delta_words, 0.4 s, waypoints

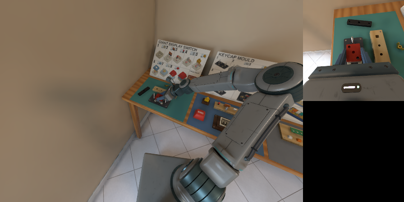R 62 583 540, -62 71 32, 47 1 88, 44. Base. Camera 635, 0 76 65, 100 0 0

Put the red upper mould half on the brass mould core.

R down 6 near 1 close 10 B500500500
